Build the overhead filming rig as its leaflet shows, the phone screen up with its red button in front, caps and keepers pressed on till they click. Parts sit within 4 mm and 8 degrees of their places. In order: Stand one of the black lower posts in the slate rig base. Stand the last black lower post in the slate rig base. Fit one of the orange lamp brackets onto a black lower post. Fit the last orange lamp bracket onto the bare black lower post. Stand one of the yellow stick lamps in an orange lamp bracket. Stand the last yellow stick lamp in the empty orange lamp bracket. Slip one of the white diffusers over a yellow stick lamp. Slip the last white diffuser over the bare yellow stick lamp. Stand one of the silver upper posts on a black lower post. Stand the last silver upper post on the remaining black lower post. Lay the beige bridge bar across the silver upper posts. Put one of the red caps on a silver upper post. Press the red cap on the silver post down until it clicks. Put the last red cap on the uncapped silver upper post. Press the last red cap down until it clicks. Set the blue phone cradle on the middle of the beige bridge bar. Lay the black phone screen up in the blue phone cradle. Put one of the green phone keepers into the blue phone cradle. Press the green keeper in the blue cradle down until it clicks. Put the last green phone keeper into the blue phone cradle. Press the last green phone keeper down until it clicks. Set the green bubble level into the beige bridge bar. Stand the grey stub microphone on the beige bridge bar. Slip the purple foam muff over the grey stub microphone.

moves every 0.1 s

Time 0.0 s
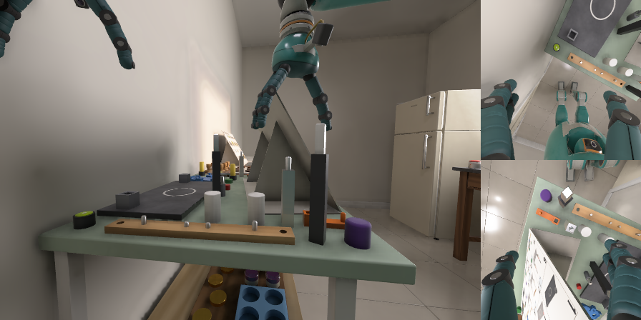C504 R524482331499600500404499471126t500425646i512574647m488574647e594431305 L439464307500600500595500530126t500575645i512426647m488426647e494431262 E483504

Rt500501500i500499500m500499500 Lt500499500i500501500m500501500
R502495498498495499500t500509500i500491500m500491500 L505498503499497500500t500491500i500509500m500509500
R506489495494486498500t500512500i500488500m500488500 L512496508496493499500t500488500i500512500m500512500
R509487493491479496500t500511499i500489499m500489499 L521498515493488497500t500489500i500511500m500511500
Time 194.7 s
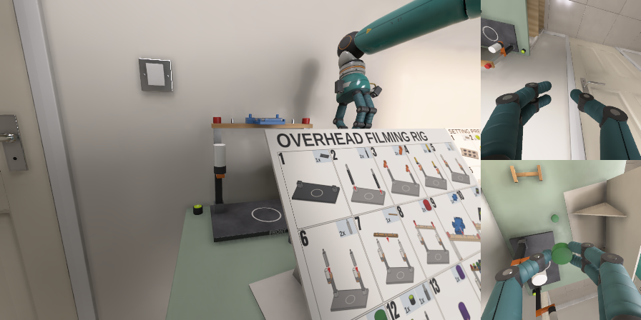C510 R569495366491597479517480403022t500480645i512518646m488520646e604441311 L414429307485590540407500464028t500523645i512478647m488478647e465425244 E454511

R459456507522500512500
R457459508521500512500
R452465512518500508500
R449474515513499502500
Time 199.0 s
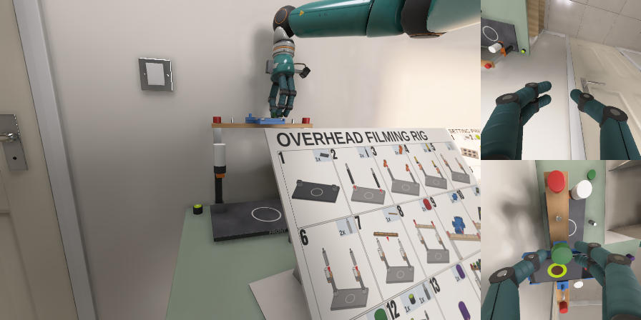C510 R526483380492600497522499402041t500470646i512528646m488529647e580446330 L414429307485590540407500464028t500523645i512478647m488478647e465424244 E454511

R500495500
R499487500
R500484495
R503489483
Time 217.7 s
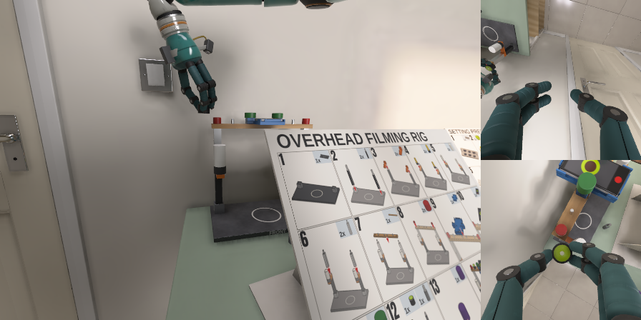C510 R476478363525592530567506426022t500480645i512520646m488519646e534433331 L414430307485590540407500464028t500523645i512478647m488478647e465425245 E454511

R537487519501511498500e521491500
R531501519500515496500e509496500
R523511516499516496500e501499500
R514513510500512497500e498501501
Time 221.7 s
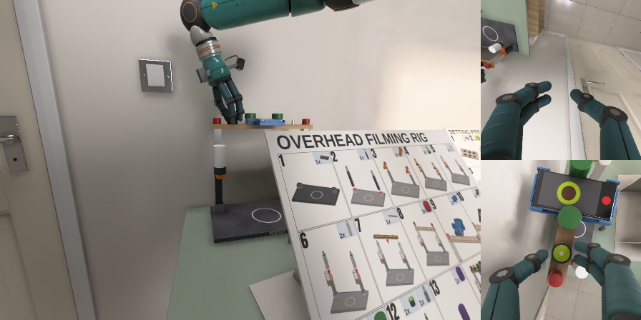C510 R492487372529593521545506411038t500472645i512527647m488527646e544434332 L414430307485590540407500464028t500523645i512478647m488478647e465425244 E454511

R500493500
R500483500
R503478495499497501500
R508482487498493503500
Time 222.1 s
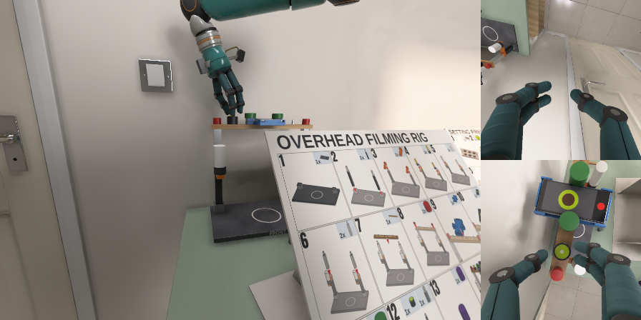C510 R492481371528594521546506412038t500472645i512527647m488527646e545432331 L414430307485590540407500464028t500523645i512478647m488478647e465425244 E454511

R516492477497489505500
R524502465495486505500
R529515460494484504500
R530528461493484503500
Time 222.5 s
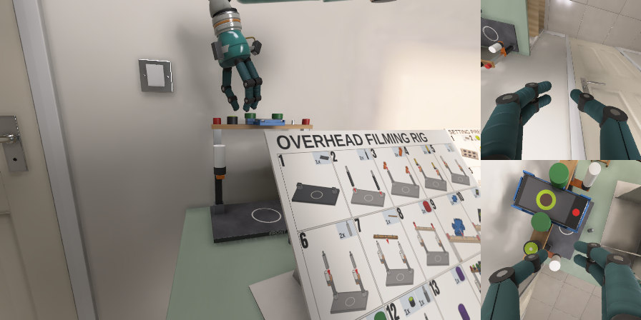C510 R501481358518596521563505422038t500472645i512527647m488527646e563432330 L414430307485590540407500464028t500523645i512478647m488478647e465425244 E454511

R528539467492484503500
R526547474492485502500
R525552481494488502500
R525553486496493502500
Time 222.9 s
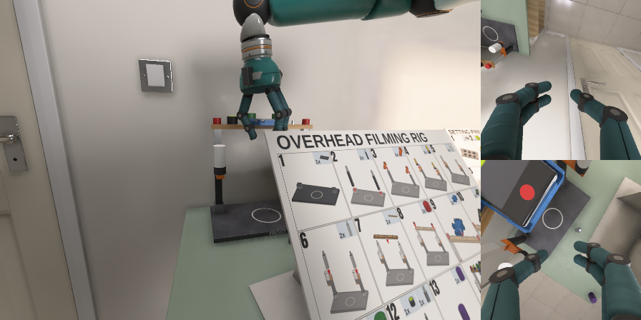C510 R513501346511598515578501437038t500472645i512527647m488527646e580439328 L414430307485590540407500464028t500523645i512478647m488478647e465425244 E454511

R525553489497495502500
R524552491498495502500
R522548493497492503500
R520545496495488503500
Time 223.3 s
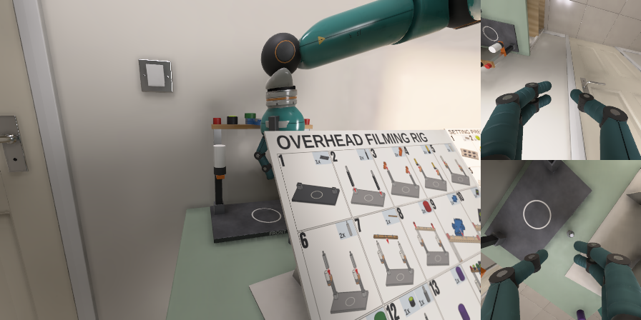C510 R523523343506599512583501445038t500472645i512528647m488527646e590445324 L414430307485590540407500464028t500523645i512478647m488478647e465425244 E454511

R516539499493485502500
R513534500491483501500
R508527500492484501500
R504522500494489501500
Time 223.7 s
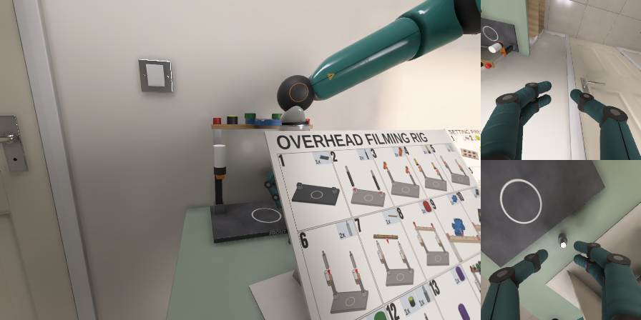C510 R528538342503600502594498466038t500472645i512528647m488527646e591447324 L414430307485590540407500464028t500523645i512478647m488478647e465425244 E454511

R502514501497494500500
R501506500
R500501500
hold
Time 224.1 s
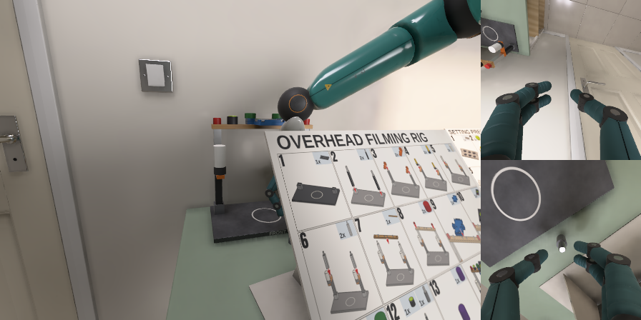C510 R528542342503600499596497471038t500472645i512528647m488527646e590448325 L414430307485590540407500464028t500523645i512478647m488478647e465425244 E454511

hold
R500509500i500499500m500499500
R500517499t500505499i500496499m500496499
R500521499t500501500i500499500m500499500
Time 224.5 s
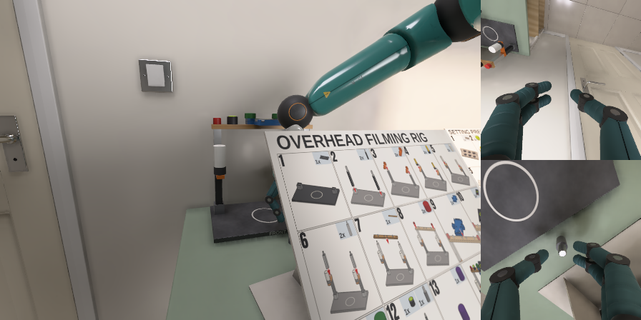C510 R528547342503600499596497471034t500474645i512526646m488525646e589449326 L414430307485590540407500464028t500523645i512478647m488478647e465425244 E454511

R500521500500501500500t500505499i500496499m500496499
R501519500t500500501i500499501m500499501
R501514500t500503500i500497500m500497500
R500507499t500498501i500501501m500501501
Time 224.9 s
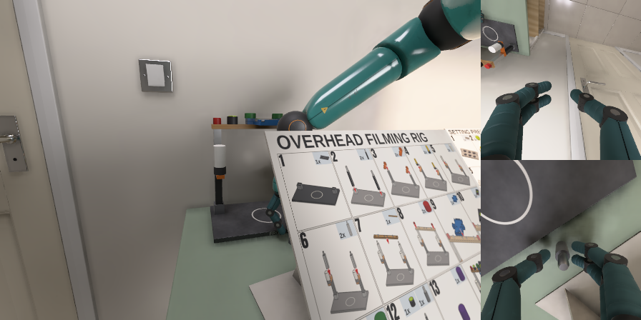C510 R529554342503600499595497470031t500476645i512524647m488523646e586451329 L414430307485590540407500464028t500523645i512478647m488478647e465425244 E454511

Rt500499501i500501500m500501500
Ri500501500
hold
Rt500505500i500495500m500496500
Rt500509500i500492500m500492500
